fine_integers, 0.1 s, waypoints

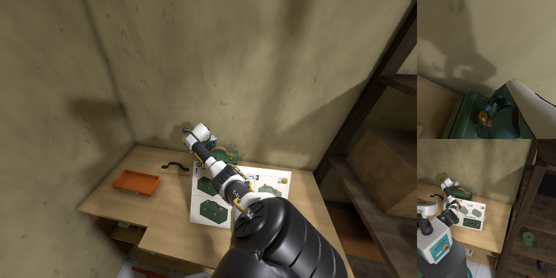R 473 -661 946, 1 0 -100, 23 -97 0, 13, tips 15 27 124, 15 67 125, 7 42 70, -10 40 62, -21 39 56. Base. Head -54 37. Camera 42 -77 1568, 46 -65 -60, -81 -58 0
47320,-66084,94608,-31169,-3666,-121,1296,1502,2684,12444,1535,6734,12550,669,4228,7033,-980,4042,6174,-2105,3910,5581,0,0,0,-9510,6406

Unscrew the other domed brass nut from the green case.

47390,-66125,94556,-31289,2850,-47,1364,1511,2647,12448,1524,6770,12563,669,4227,7206,-981,4037,6504,-2125,3900,5863,-48,19,-1,-9448,6414
